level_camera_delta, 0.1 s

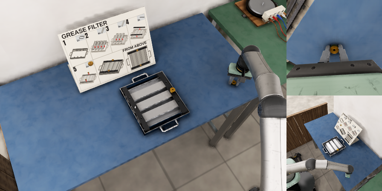R 495 1096 732, 0 100 0, -98 0 20, 24. Base. Camera 1113, 3 86 51, 100 -3 0

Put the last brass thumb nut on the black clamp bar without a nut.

R496476498500491500476 B500500500
